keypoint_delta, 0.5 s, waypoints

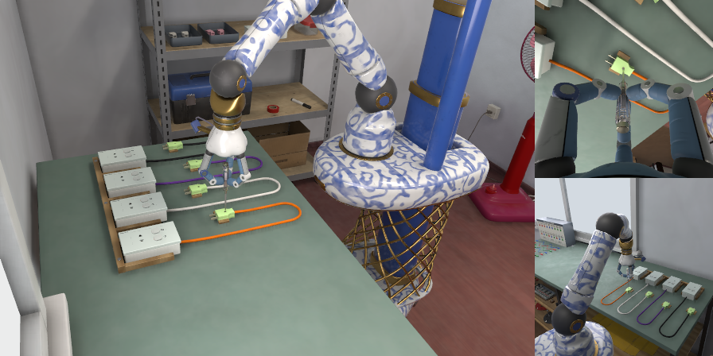R -66 588 886, -2 100 1, 91 1 42, 9, tips 0 -13 132, 10 6 132, -10 6 131. Base. Camera 686, 3 54 84, 100 -5 0

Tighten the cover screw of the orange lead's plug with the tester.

R498503498514500528494500480t500515490i481486480m519488482 B500500500
